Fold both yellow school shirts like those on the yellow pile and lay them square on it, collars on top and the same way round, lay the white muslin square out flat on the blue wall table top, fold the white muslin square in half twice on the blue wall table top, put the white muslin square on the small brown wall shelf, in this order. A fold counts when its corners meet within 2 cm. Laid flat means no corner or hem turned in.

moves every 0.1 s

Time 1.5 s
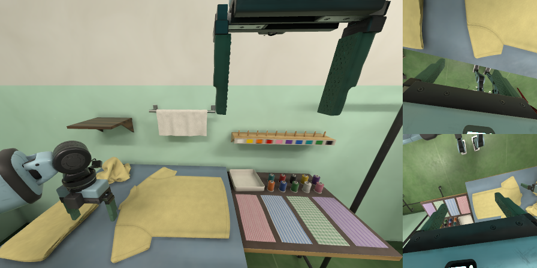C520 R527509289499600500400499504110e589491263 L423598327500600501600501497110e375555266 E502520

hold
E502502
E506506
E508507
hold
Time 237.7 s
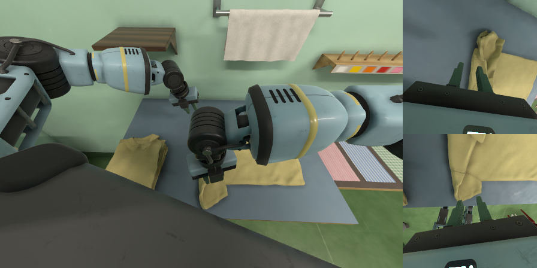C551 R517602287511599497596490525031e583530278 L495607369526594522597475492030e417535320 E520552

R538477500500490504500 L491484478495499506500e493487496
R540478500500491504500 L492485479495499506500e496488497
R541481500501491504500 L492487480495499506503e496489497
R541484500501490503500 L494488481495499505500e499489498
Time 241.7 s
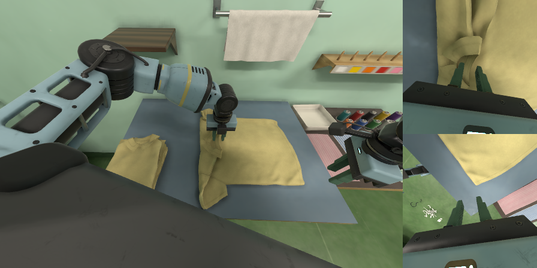C551 R599595286500600500543500590031e641535222 L524622339500600500600500499027e454538324 E520552

L500514500
L500512500
L500511500
L500508500
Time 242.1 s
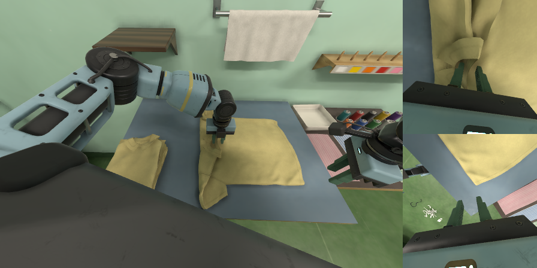C551 R599595286500600500543500590031e641535222 L524627339500600500600500499027e455542324 E520552

L500505500
hold
hold
L500500500500500500473
hold
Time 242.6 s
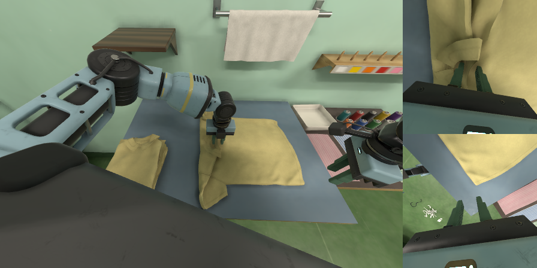C551 R599595286500600500543500590031e641535222 L524628339500600500600500499026e455543324 E520552

hold
hold
hold
hold
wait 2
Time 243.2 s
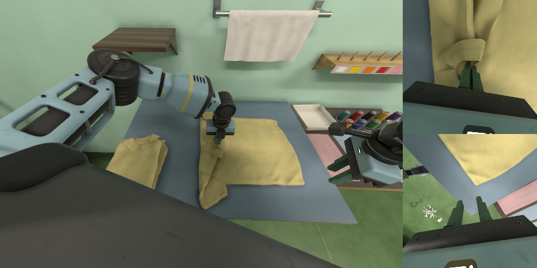C551 R599595286500600500543500590031e641535222 L524628339500600500600500499002e455543324 E520552

L497490500500500501500
L495480500500500503500
L493476500500500505500
L491478499499500505500e498483499
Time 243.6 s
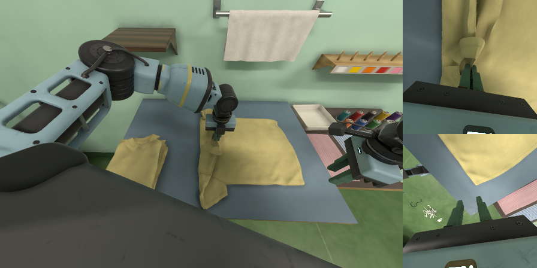C551 R599595286500600500543500590031e641535222 L522620339495600500600505499002e454539324 E520552

L489480500500500505500
L488481500500500504500
L486482500500500500500
L484481500500500496500
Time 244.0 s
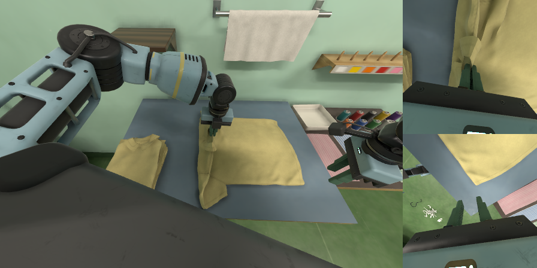C551 R599595286500600500543500590031e641535222 L516612339493600501600507499002e450532324 E520552

L481482499499500494500
L478484500499500493500
L477488500500500493500
L477492499500500494500e466495496
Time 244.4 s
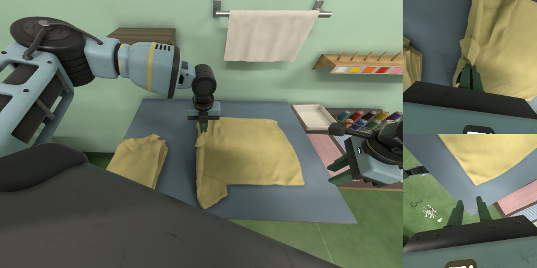C551 R599595286500600500543500590031e641535222 L507605339503600501600497498002e434529323 E520552

L477498499499500494500e467499495
L476503499499500494500e466503494
L476507500500500493500
L476510500500499493500
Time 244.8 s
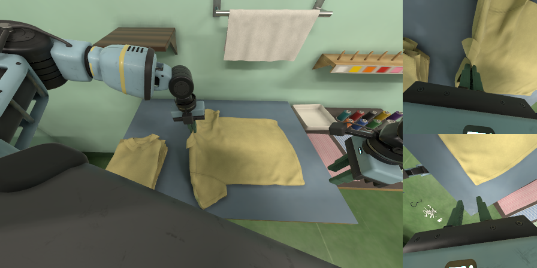C551 R599594286500600500543500590031e641535222 L496607338513599500599487499002e419530320 E520552

L478511500500499494500
L481513499500500494500
L484514499499500495500
L487515500499500496500
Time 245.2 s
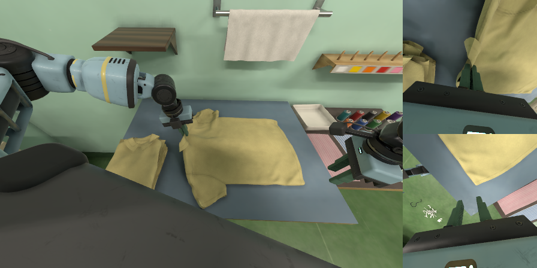C551 R599594286500600500543500590031e641535222 L488613338521598499598479499002e407535316 E520552

L489517500500500497500
L489518500501500497500
L490518500500500496500
L491516499500500496500e490507495
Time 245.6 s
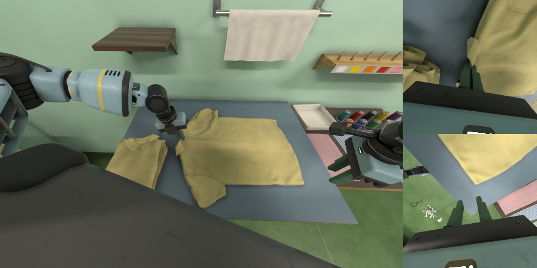C551 R599594286500600500543500590031e641535222 L484620338526596500596474499002e402539314 E520552

L493513500500500497500e493505496
L495509500500500497510e493505496
L496505500500500498508e495502497
L497503499500500500512
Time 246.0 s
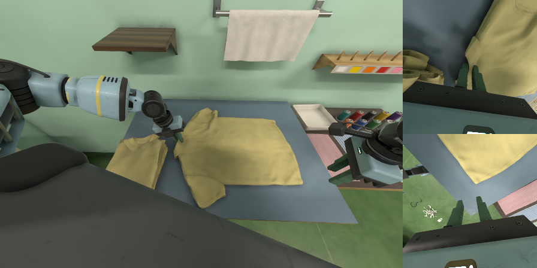C551 R599595286500600500543500590031e641535222 L482624338530596500595470499010e399541312 E520552

L498500500
L497501500
L496499500500500502500
L494496500500500503500
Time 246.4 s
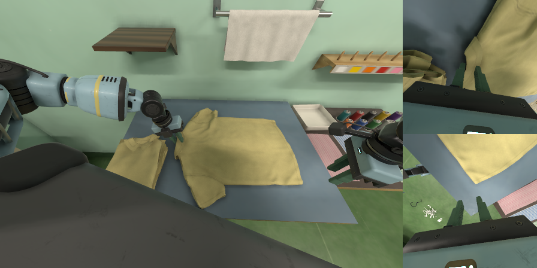C551 R599595286500600500543500590031e641535222 L480624338528596500596472499022e399541312 E520552

L493491500500500504500
L492488500500500505500
L493486501500500504500
L495486501500500504503
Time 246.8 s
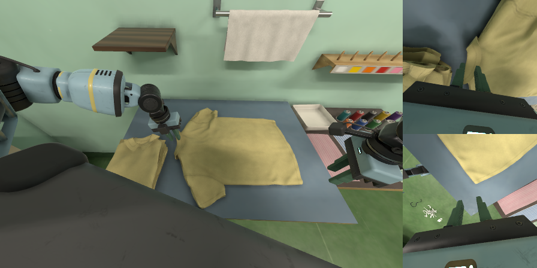C551 R599595286500600500543500590031e641535222 L477619338522598500598478499022e398539311 E520552

L498484502500500506500
L502483504500500507500
L506481508500500506500
L509480511500500506503
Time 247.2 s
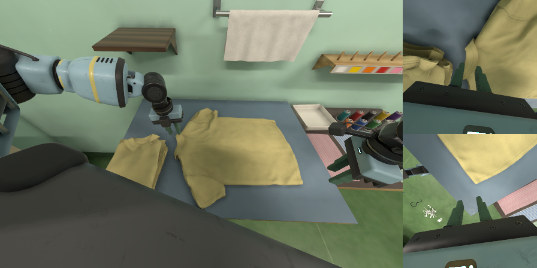C551 R599595286500600500543500590031e641535222 L478611341513599500599487499028e401534313 E520552

L512478514500500507500e524483510
L515476517500500507500
L519474519500500507500
L519475519500500506500
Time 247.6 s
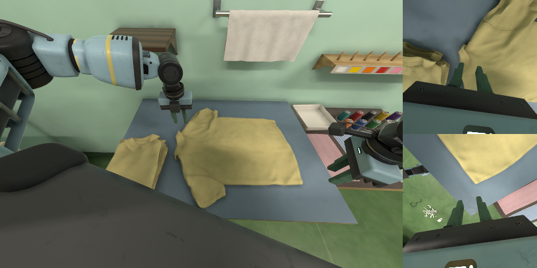C551 R599595286500600500543500590031e641535222 L485600348502600500600498499028e413528318 E520552

L513484512
L504495504500500501500
hold
hold
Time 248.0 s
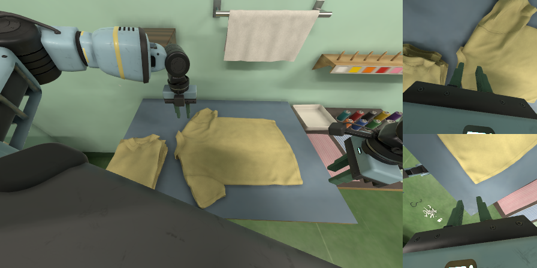C551 R599595286500600500543500590031e641535222 L487597350500600500600500499028e418526319 E520552

hold
B501497503
B502492507
B502487512
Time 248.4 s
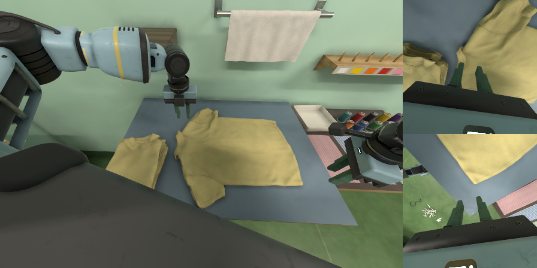C551 R599594286500600500543500590031e641535222 L487597350501600500600499499028e418526320 E520552

B503482516
B505477520
B506473524
B506470527
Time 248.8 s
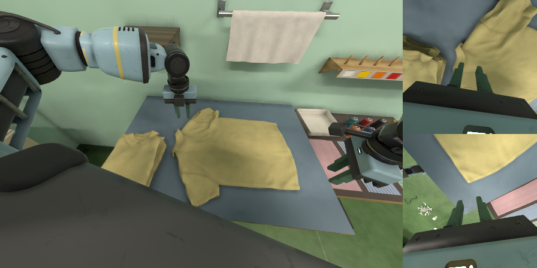C551 R599595286500600500543500590031e640535221 L487597350501600500600499499028e418526320 E520552

B507468530
B507466532
L500500500 B508464532
B508464532
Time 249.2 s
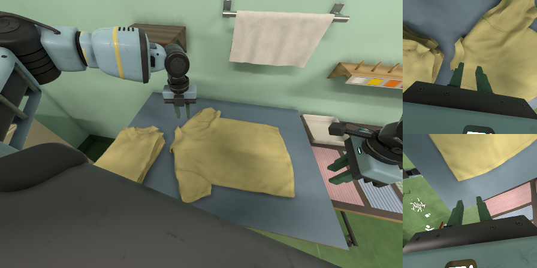C551 R599595286500600500543500590031e639535221 L487597350501600500600499499028e418526321 E520552

B508465532
B507466531
B506468529
B506471526
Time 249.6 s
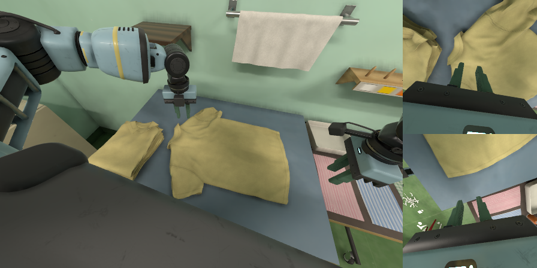C551 R599595286500600500543500590031e639535221 L487597350500600500600500499028e417526320 E520552

B506475523
B505479519
B503484515
B502489510
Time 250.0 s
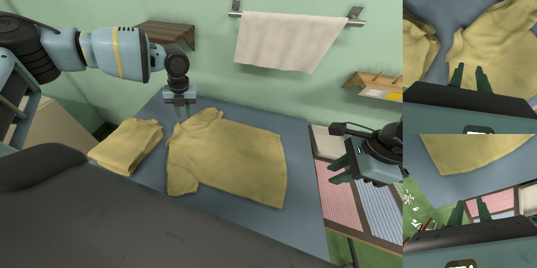C551 R599595286500600500543500590031e640535222 L487597350500600500600500499028e418526320 E520552

B501494506
hold
hold
hold
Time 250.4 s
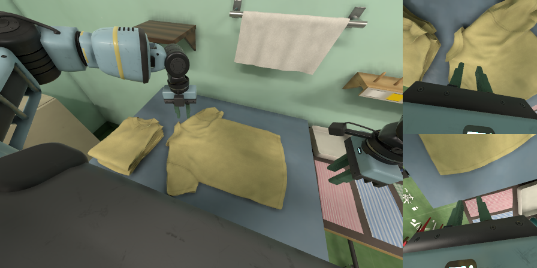C551 R599595286500600500543500590031e641535222 L487597350500600500600500499028e418526319 E520552

hold
hold
R496501498 L501500494500507500500
R492501497500499500500 L501501488500513500500
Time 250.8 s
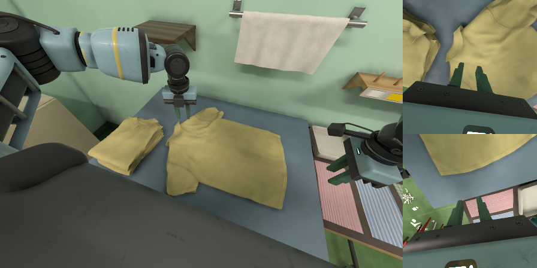C551 R598595286500600500543500590031e641535222 L487597348500600500600500492028e418526319 E520552

R490502496500498500500 L501501485500515500500
R490503496 L501502484500516500500
R490504496500499500500 L501503483500516500500
R490504496500498500500 L501503483500515500500
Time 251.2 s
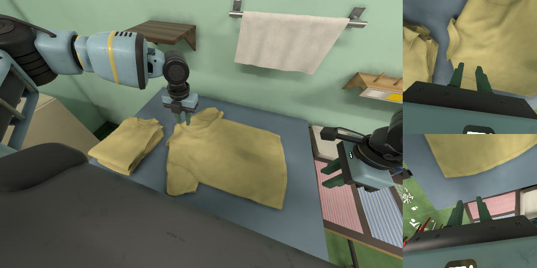C551 R594596284500600500541500591031e641536223 L488598341500600500595500469028e416527319 E520552

R490505496 L500503482500515500500
R491507496500499500500 L500504481500515500500e498498499
R491508496500499500500 L500505480500515500500e497497499
R491508496500498500500 L500505480500516500500
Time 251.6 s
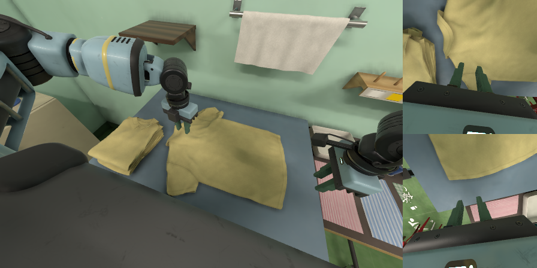C551 R589599282500600500539500592031e640536225 L488600333500600500585500448028e415526318 E520552

R490508496 L499505480499516500500
R490509496500499500500 L499505479499515500500
R490510497500499500500 L499507478500515500500
R490510496500499501500 L500508478500515499500
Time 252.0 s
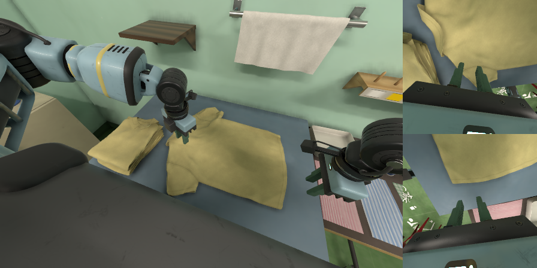C551 R585603281500600500537500593031e639538227 L488603323500600500570500429028e414528318 E520552

R490511496500498501500 L499508477500515500500
R491512496 L499508477500516500500
R491512496500499500500 L499508476500516500500e502501501
R490511496500498500500 L498509476500515500500e503501501
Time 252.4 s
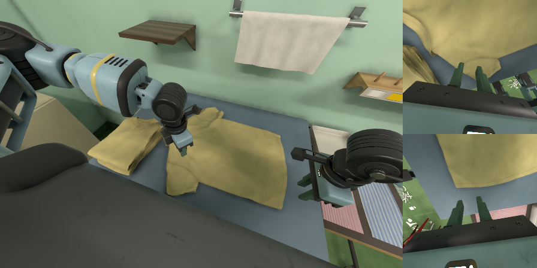C551 R581608279500600500535500594031e639540229 L487606313500600501552501414028e414529318 E520552

R489512495 L498509476499515500500e503502501
R490513496500499500497 L498510476499515500500e504503502
R490515496500499500497 L499513475500513500500
R490519495 L498518473500511500500
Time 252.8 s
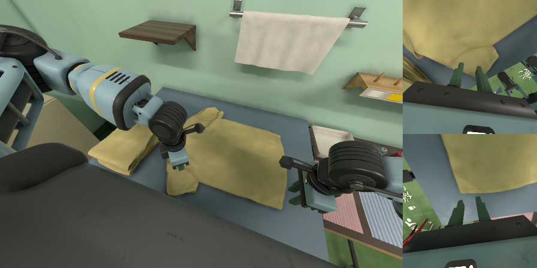C551 R576615277500600499533500594028e637544232 L487612302500600500533500405028e416531319 E520552

R490518497501500500500e496507508 L498519472500511499500
R490523495e495509509 L496525470499510500500
R490524495 L496527469500510500500
R491524496 L496527471500510500500
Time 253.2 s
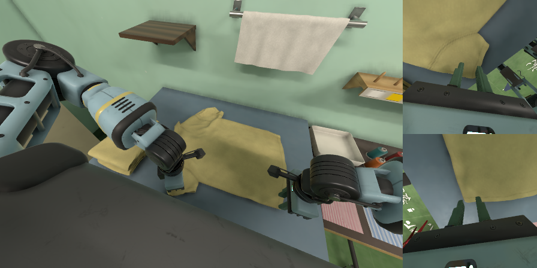C551 R572625275500600500533500594028e636548236 L485623289500600500517500401028e421538322 E520552

R494515498 L498517482500506500500
hold
L500500499
hold
hold
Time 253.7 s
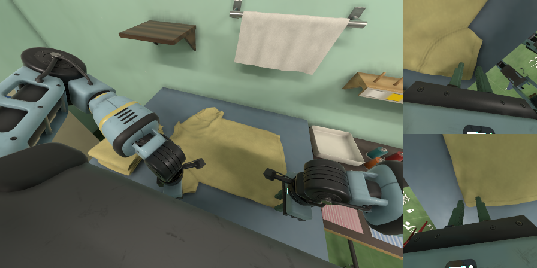C551 R571627275500600500533500594028e635550237 L485626286500600500514500401028e424542323 E520552

R501503500 L500503500
R501506499 L500506500
R501508499 L500507499
R500508499 L500508499
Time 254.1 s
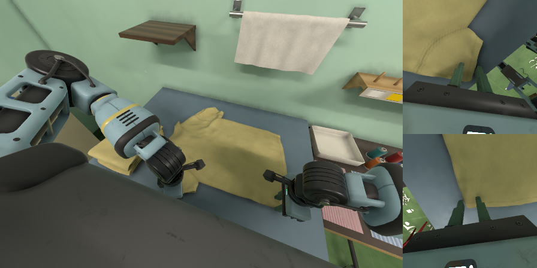C551 R571629274500600500533500594028e635552237 L485628286500600500514500401028e424543323 E520552

R500508500 L500508499
R500507500 L500506499
L500503500
hold
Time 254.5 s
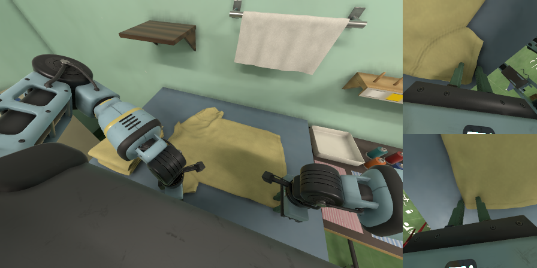C551 R572632274500600500533499594028e635553237 L485630286500600500514500401028e425545323 E520552

hold
R501502501500500500490 L500502502500500500490
R501502503499500500490 L500502504500500500490
R502502504499500500490 L500502505499500500490
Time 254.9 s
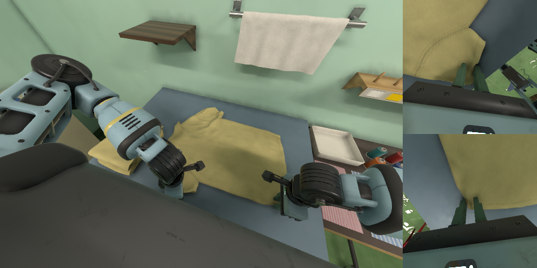C551 R572632275501600500533500594017e634553238 L485631287500600501514501401016e424545323 E520552

R501502503500500501491 L499502504499500500491
R502502504 L499502505e498496500
R502502503499500500495 L499502504500500500495
R502502503 L499502504
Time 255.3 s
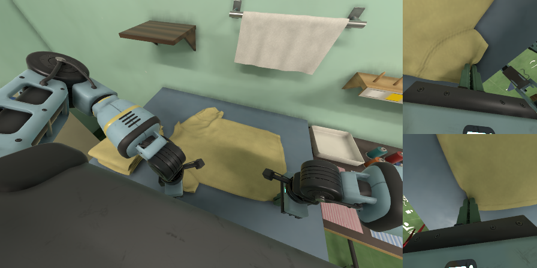C551 R572632277500600500533500594003e634553238 L485630289500600500514500401003e424544323 E520552

R501502503 L499502504
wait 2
L500502501500500500490
hold
L500501501
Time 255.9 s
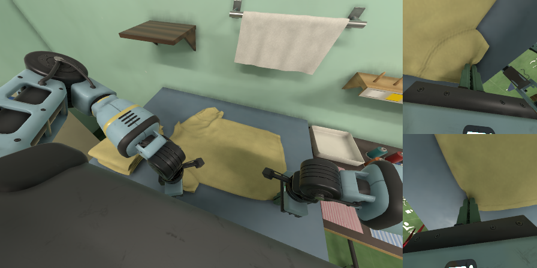C551 R573632277500600500533500594003e634553238 L485630289500600500514500401003e423543323 E520552

R501498501 L501494503498502501500
R501494502499500501500 L502487505497503501500
R501491502498500501500 L502482507497504501500
R501490502 L502482507497504501500
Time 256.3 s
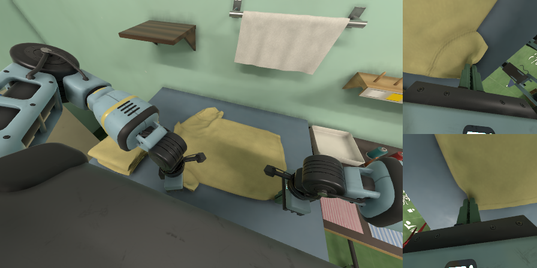C551 R573629278499600498533502594003e634552238 L485625291499600497509497400003e422539322 E520552

R501490503499500500500 L503483508497504501500
R501491504498500500500 L504484509497503501500
R502492505498500501500e499492503 L504484510496503501500
R502493505498500501500 L504485511496504501500
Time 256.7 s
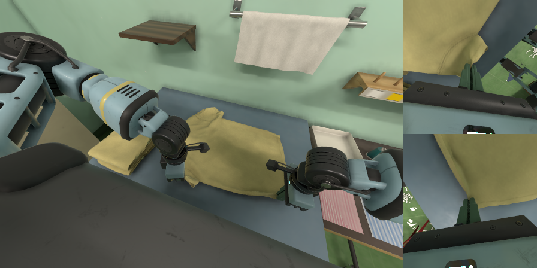C551 R573625279498600496533504594003e634549238 L487617295497600491504491400003e420534321 E520552

R502493505497500501500 L504485511497505500500
R502493505496500501500 L504484512497506500500
R502493506495500501500 L505484514496506500500e502490498
R502493507495500502500 L506485515496506501500
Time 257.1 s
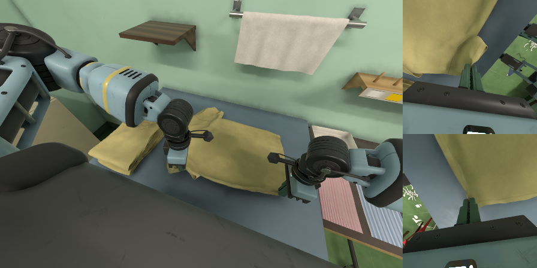C551 R574622282497599490533511594003e634547240 L489611301496599486496486401003e420531321 E520552

R503494508495500502500 L506486516496507500500
R503495507495500502500 L506488517496507500500
R503495509496500501500 L506490518496506500500
R503497509496500501500 L507492519496507501500
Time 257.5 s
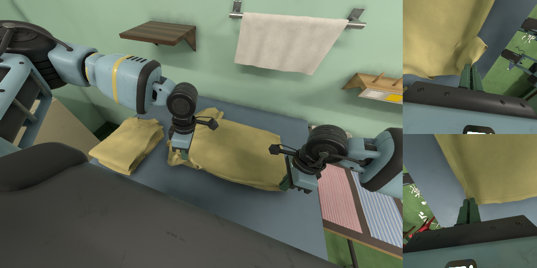C551 R576620286494598483533518593003e632546243 L492606309494598481486480403003e421530321 E520552

R503499510494500502500 L508495520495508500500
R504499510492500503500 L508498522494509499500
R504499511492500503500 L508499523494509499500
R504499512492500503500 L509499524494509500500e516504504
